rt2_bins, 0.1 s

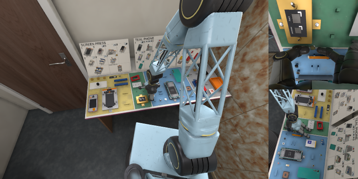R 480 164 6, 0 0 -100, 96 29 0, 21, tips 0 -23 158, 30 122 159, 0 21 160, -30 122 159. Camera 8 215 816, 53 9 -84, 17 -99 0

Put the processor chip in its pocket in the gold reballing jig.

0 128 128 127 128 128 128 219 128 128 128 128 128 128 128 128 128 128 128 128
